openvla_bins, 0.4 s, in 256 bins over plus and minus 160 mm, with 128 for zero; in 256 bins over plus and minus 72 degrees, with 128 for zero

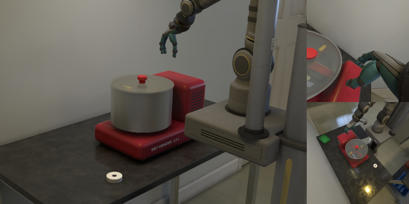R 59 -188 1716, -3 94 33, -56 -29 78, 55, tips 13 6 105, 20 73 106, 5 73 105. Base. Camera 731, 4 -94 -33

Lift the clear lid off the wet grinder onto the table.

79 147 88 127 143 133 178 128 126 128 128 129 128 128 129 128 128 128 128
